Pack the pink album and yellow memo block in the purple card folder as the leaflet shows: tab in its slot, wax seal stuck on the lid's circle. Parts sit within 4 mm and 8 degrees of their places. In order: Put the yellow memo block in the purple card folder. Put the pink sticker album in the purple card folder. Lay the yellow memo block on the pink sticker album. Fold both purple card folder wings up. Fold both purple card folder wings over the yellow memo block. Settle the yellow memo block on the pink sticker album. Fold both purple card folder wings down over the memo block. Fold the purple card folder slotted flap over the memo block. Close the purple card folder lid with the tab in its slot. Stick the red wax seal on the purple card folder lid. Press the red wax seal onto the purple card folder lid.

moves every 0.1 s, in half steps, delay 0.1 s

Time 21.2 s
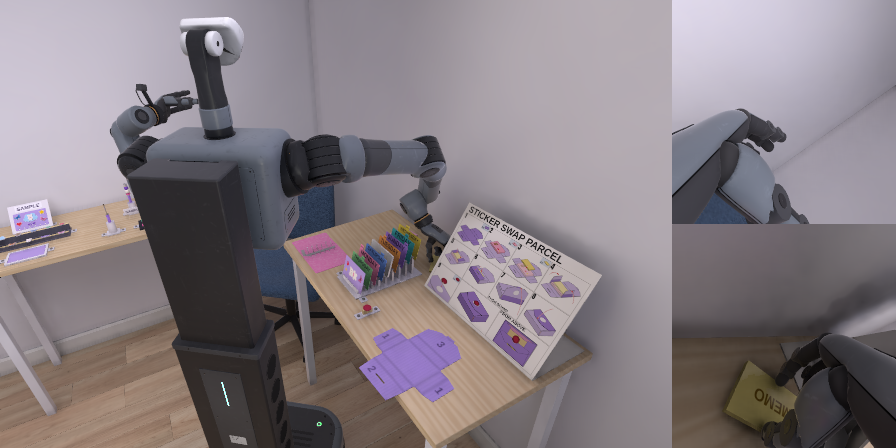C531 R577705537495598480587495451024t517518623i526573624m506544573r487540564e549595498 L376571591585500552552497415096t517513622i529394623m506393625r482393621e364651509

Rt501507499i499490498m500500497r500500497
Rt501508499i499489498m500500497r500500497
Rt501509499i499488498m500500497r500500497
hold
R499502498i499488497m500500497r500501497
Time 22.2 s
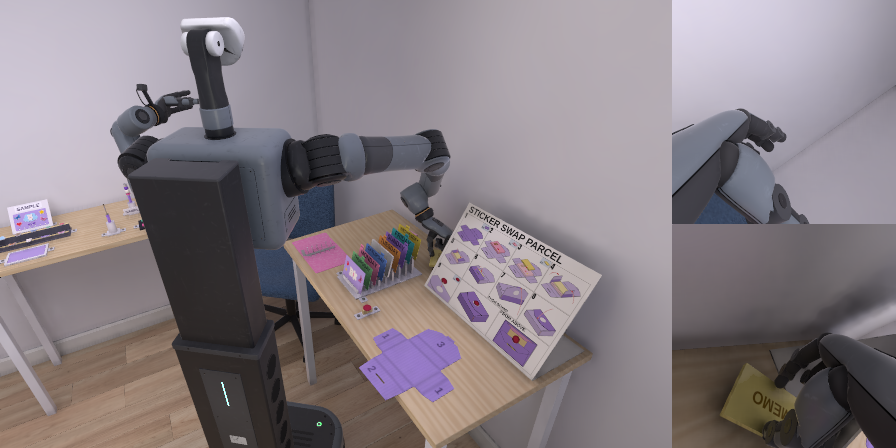C531 R577696537495598480586495450024t516518623i526571624m506544564r487542557e551591496 L376571591585500552552497415096t517513622i529394623m506393625r482393621e364651509

R493392505500510500500t501505499i499495499
R493392505500512500500t501507499i500494499
R486396504498514501500t501508499i499493499r500500499
R464410494498522501500t501510499i499491498m500500499
R441428485500530500500t501511498i499490497
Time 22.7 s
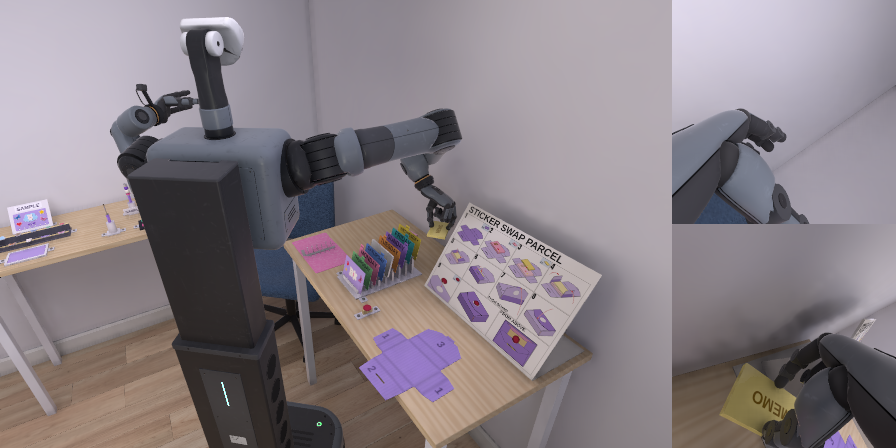C531 R574667538493598481581495441024t516518623i526571625m506545564r486543557e555575488 L376571591585500552552497415096t517513622i529394623m506393625r482393621e364651509

R422456478500536500500
R413480475498538501500
R411492472498538501500
R408496471498538501500e500498500
R408496471501538502500e500498500
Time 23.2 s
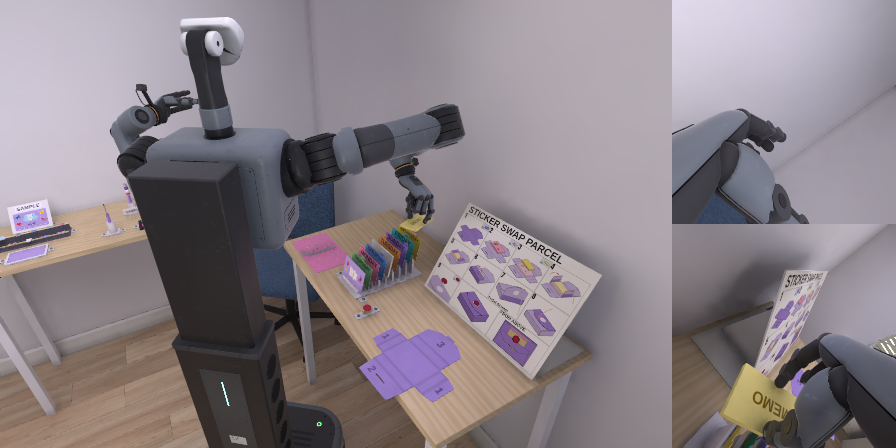C531 R552658532487598485557495418024t516518623i526571624m506545563r486542556e555572485 L376571591585500552552497415096t517513622i529394623m506393625r482393621e364651509

R408494471501538502500e501500497
R407494469499540503500
R407496469499538503500
R408496471500538500500
R415496472500536500500
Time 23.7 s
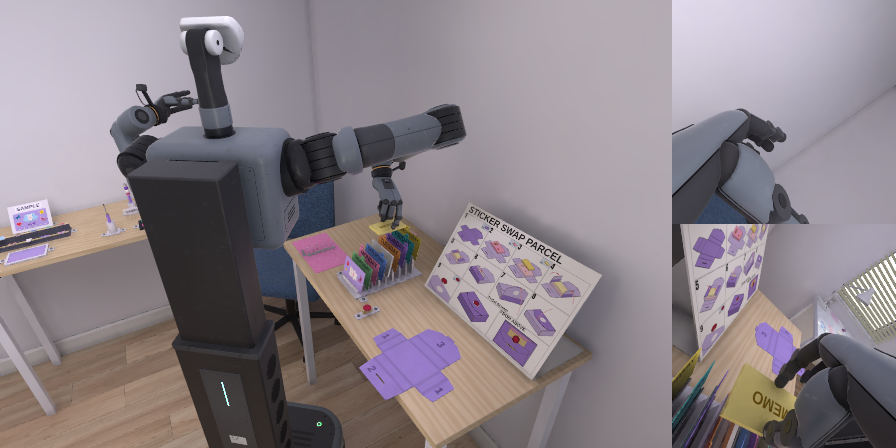C531 R527657524483598490526495404024t516518623i526571624m506545563r486542556e556571483 L376571591585500552552497415096t517513622i529394623m506393625r482393621e365651508

R446498482499524503500
R480500494
Rt501508499i499492498
Rt502504499i500496499
Rt501503500i500497500m500500501r500500501
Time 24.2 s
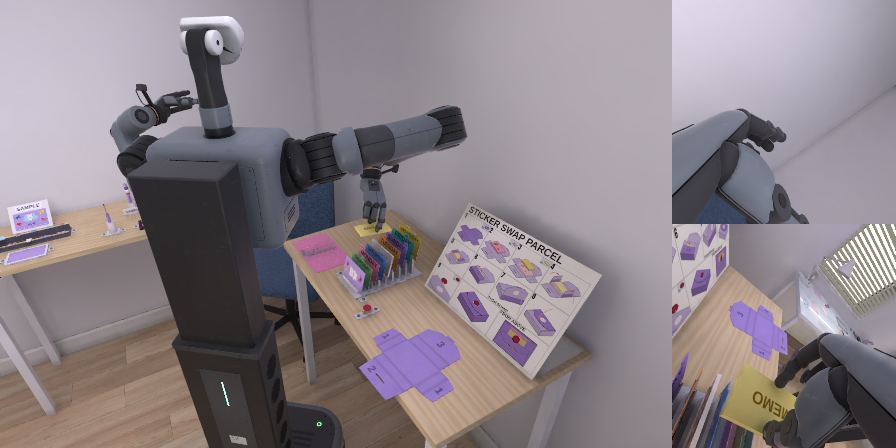C531 R518656521481598492512495401024t516518623i526571624m506545563r486542556e556572483 L376571591585500552552497415096t517513622i529394623m506393625r482393621e365651509

Rm500499502
Rr500500502 B500500498
Ri500497499 B500500494
B500500486
B500500477
